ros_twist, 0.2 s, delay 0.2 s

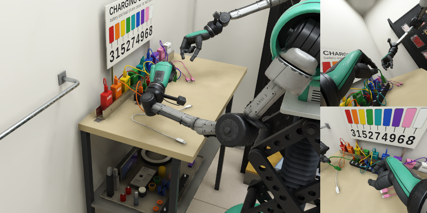R 490 -235 136, -1 62 -79, 100 8 5, 11, tips 15 29 125, 15 65 125, 7 44 74, -10 41 66, -21 39 60. L 479 -35 155, 5 -93 -35, -12 34 -93, 0, tips 16 -42 125, 18 -53 126, 6 -45 63, -10 -43 56, -22 -42 51. Base. Camera 23 1179 744, 33 -80 -50, -92 -40 4

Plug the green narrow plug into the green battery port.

right_twist: {linear: {x: -0.009, y: 0.149, z: -0.008}, angular: {x: -0.44, y: -0.18, z: 0.15}}
right_gripper: {position: 0.011}
right_thumb: {thumb_x: 0.000, thumb_y: 0.000, thumb_z: 0.000}
right_index: {index_x: 0.000, index_y: 0.000, index_z: 0.000}
right_middle: {middle_x: 0.000, middle_y: 0.000, middle_z: 0.000}
right_ring: {ring_x: 0.000, ring_y: 0.000, ring_z: 0.000}
right_little: {little_x: 0.000, little_y: 0.000, little_z: 0.000}
left_twist: {linear: {x: 0.000, y: 0.000, z: 0.000}, angular: {x: 0.00, y: 0.00, z: 0.00}}
left_gripper: {position: 0.000}
left_thumb: {thumb_x: 0.000, thumb_y: 0.000, thumb_z: 0.000}
left_index: {index_x: 0.000, index_y: 0.000, index_z: 0.000}
left_middle: {middle_x: 0.000, middle_y: 0.000, middle_z: 0.000}
left_ring: {ring_x: 0.000, ring_y: 0.000, ring_z: 0.000}
left_little: {little_x: 0.000, little_y: 0.000, little_z: 0.000}
cmd_vel: {linear: {x: 0.000, y: 0.000}, angular: {z: 0.00}}
